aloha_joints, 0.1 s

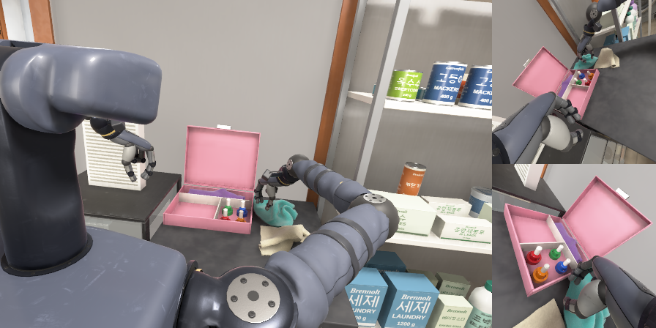R joints 100 47 -102 72 109 -46 -16, 688 -256 101, 8 6 -99, 80 59 10, 31, tips 15 24 124, 24 70 126, 6 70 126, -10 41 66, -21 39 60. L joints 119 46 -91 111 98 -69 31, 489 101 242, 0 0 -100, -78 62 0, 16, tips 15 -31 124, 24 -62 125, 7 -62 125, -10 -40 66, -21 -39 60. Torso joints 551. Base. Camera -184 -211 545, 94 3 -33, 7 -99 9
[2.076, 0.804, -1.586, 1.934, 1.711, -1.203, 0.532, 0.17, 0.015, -0.031, 0.124, 0.024, -0.062, 0.125, 0.007, -0.062, 0.125, -0.010, -0.040, 0.066, -0.021, -0.039, 0.060, 1.752, 0.816, -1.776, 1.259, 1.905, -0.810, -0.286, 0.32, 0.015, 0.024, 0.124, 0.024, 0.070, 0.126, 0.006, 0.070, 0.126, -0.010, 0.041, 0.066, -0.021, 0.039, 0.060, 0.551, 0.000, 0.000, 0.000]

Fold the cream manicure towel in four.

[2.076, 0.805, -1.586, 1.934, 1.711, -1.203, 0.532, 0.17, 0.015, -0.031, 0.124, 0.024, -0.062, 0.125, 0.006, -0.063, 0.125, -0.010, -0.040, 0.066, -0.021, -0.039, 0.060, 1.703, 0.825, -1.742, 1.207, 1.972, -0.901, -0.474, 0.33, 0.015, 0.023, 0.125, 0.024, 0.071, 0.126, 0.006, 0.070, 0.126, -0.010, 0.041, 0.065, -0.021, 0.039, 0.060, 0.551, 0.000, 0.000, 0.000]
